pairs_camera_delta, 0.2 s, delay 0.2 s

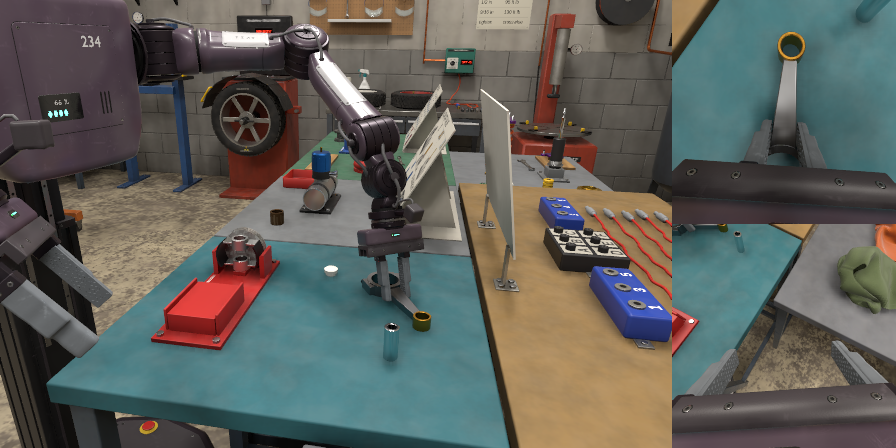R -231 84 442, 60 71 36, 34 18 -92, 110. L 110 125 865, 11 99 4, -94 12 -33, 28. Base. Camera 438, 1 -94 -35

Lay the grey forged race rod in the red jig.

R: position x=+1 y=+0 z=+0 | L: position x=-13 y=-36 z=-15 rotation rx=-0.1 ry=-9.6 rz=-1.9 grip=-16 | base forward=+0 left=+0 turn_left=+0.0
